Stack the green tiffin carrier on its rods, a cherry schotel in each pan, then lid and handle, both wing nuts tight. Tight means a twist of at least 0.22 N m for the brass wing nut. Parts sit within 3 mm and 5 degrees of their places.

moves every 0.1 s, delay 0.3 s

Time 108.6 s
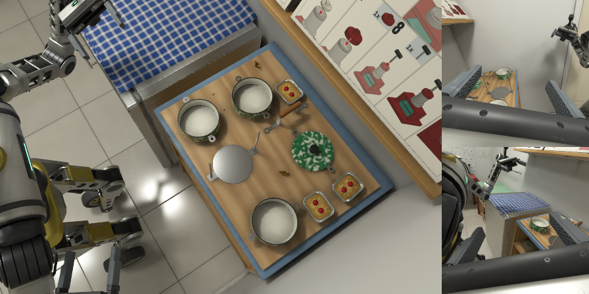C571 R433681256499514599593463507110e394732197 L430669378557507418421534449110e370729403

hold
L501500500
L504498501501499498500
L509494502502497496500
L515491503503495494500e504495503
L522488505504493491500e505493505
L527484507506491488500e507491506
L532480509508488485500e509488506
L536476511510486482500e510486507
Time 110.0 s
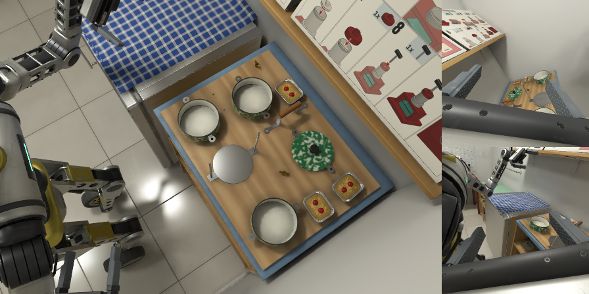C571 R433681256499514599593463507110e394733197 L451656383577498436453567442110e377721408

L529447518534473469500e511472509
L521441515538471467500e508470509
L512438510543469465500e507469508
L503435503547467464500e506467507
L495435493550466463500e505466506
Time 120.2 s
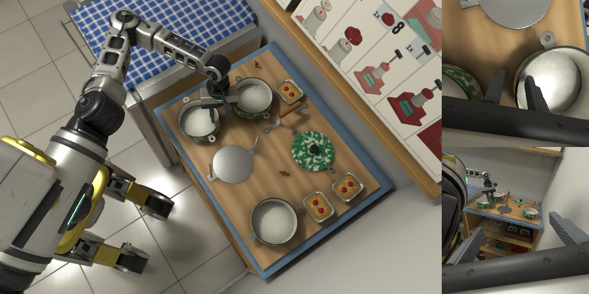C571 R413681210572514568568463436110e344733200 L500751359502595469400500492034e434694407

hold
L499500500500500500466
hold
hold
hold
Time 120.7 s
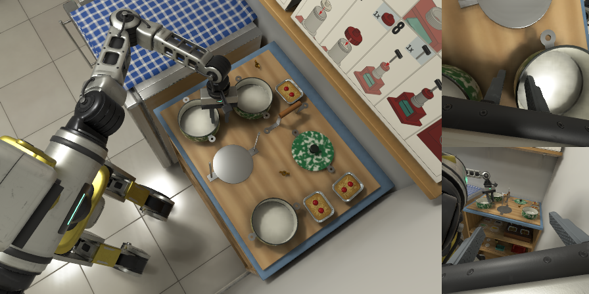C571 R413681210572514568568463436110e344733200 L500751359502595469400500493033e434694407

L500499500
L500491499
L501480499500499500500
L501467497500494500500e500503499
L502457495500488500500
L503451491500482500500
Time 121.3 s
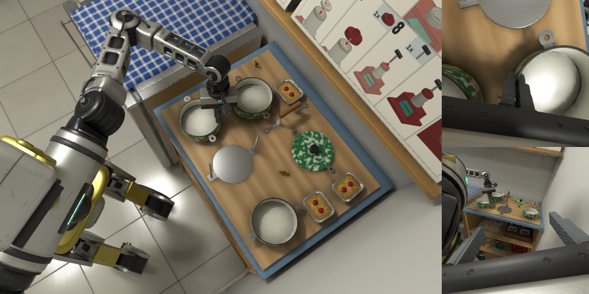C571 R413681210572514568568463436110e344733200 L500750359502595469400500493004e434694407

L504450488500478501500
L505450484500475501500e517495500
L506451480500472500500e523492499
L507454476499470500500e531485496
L507457472499469501500
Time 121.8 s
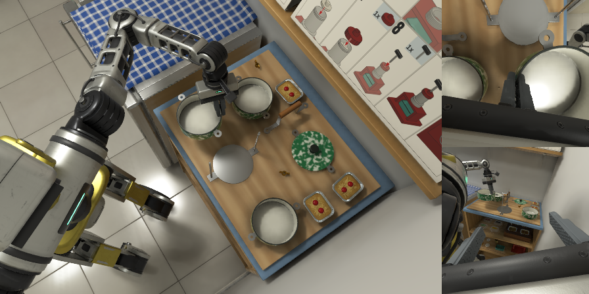C571 R413681210572514568568463436110e344733200 L502728356510595471405500468004e436693407

L508461468499468501500
L509465463500468500500
L509473458500469500500
L510480455499469501500
L510489453499470501500e544461466
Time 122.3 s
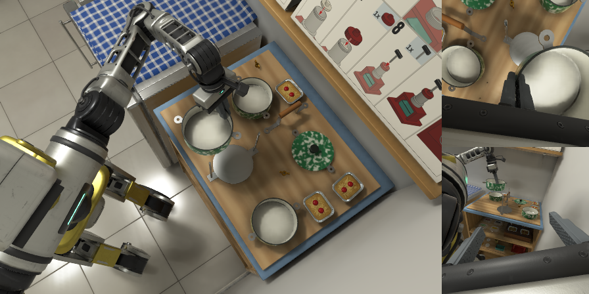C571 R413681210572514568568463436110e344733200 L505704343524595480436500423004e453683405

L510497452499473500500
L509506454499477500500
L507512459499481500500
L505513469499486500500
L504511480499491500500
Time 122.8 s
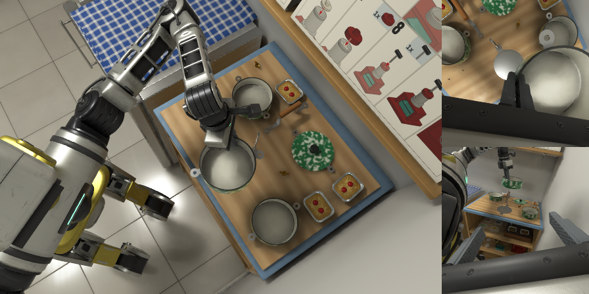C571 R413681210572514568567463436110e344733200 L510695319531595496486501401004e477663388

L502507491
hold
hold
L500499500
L500499501
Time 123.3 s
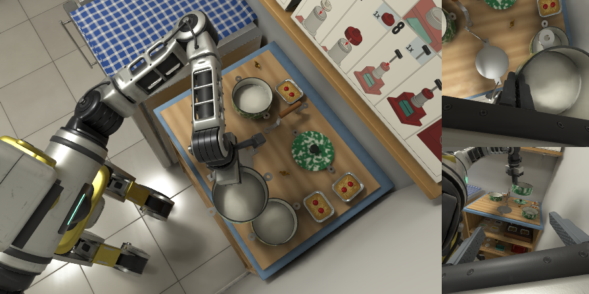C571 R413681210572514568568463436110e344733200 L513700304531595503508500400004e488658374

L500500508
L499501518
L498503529
L498504537500499500500
L497504542
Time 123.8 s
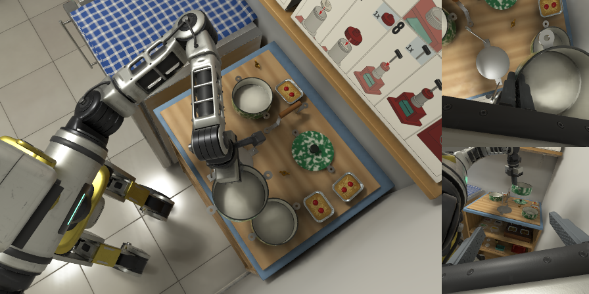C571 R413681210572514568568463436110e344733200 L513701306531595503508500400004e487658375

L497504543500499500500
L498504542
L498506541500499500500
L498511534
L498516525
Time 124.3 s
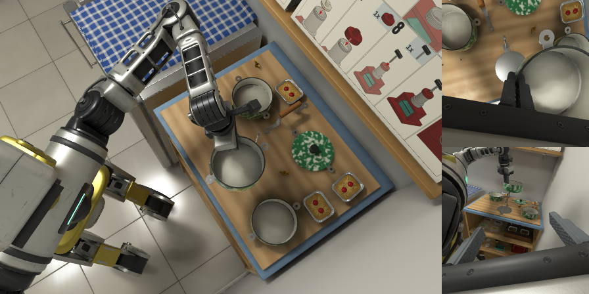C571 R413681210572514568568463436110e344733200 L512703327531595503509500400004e476667391

L499520513
L500522504
L500521500
L500517499
L499509500
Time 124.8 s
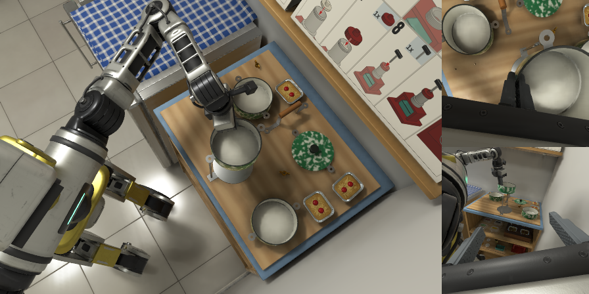C571 R413681210572514568568463436110e344733200 L511711341531595503510500400004e463677400

L500502500
hold
hold
hold
L499500499
L499500499500499500500
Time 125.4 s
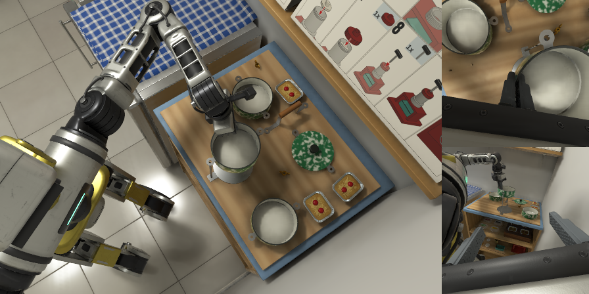C571 R413681210572514568568463436110e344733200 L511717340531595503510500400004e461679401

L499502499
L499503499
L500504500
L500504500
L500504500
L500504500
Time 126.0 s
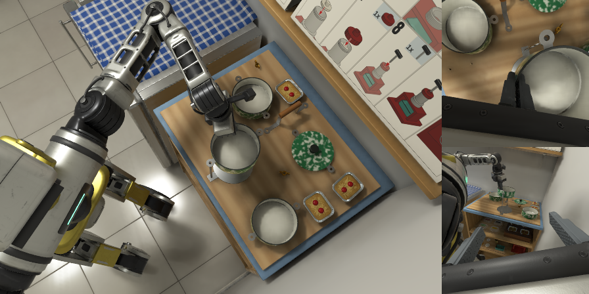C571 R413681210572514568568463436110e344733200 L511718340531595504511501401004e461678401

L500504500
L500504500
hold
hold
hold
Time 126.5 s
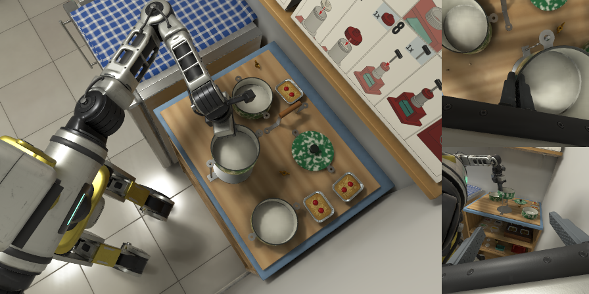C571 R413681210572514568568463436110e344733200 L511720340531595504511501401004e461679401

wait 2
L499501499500500499500
L499503499
L500504500
L500504500
L500504500
